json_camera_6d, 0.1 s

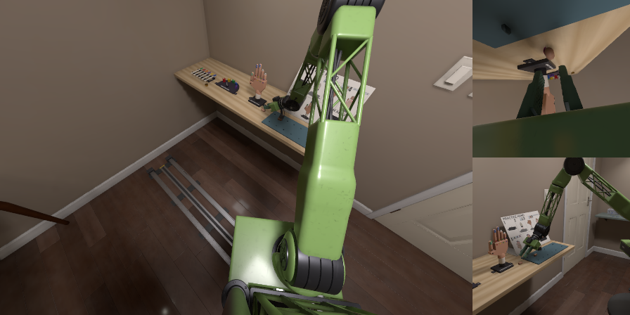R 202 -348 1074, -53 -14 84, -74 57 -37, 27. Base. Camera 725, 0 -58 -82
{"arm": {"position": [0.202, -0.348, 1.074], "rotation": [0.428, 0.811, 0.399, -0.735, 0.569, -0.368], "gripper": 0.027}, "base": [0.000, 0.000, 0.000]}

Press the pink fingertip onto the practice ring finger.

{"arm": {"position": [0.200, -0.346, 1.079], "rotation": [0.395, 0.834, 0.386, -0.758, 0.533, -0.376], "gripper": 0.027}, "base": [0.000, 0.000, 0.000]}
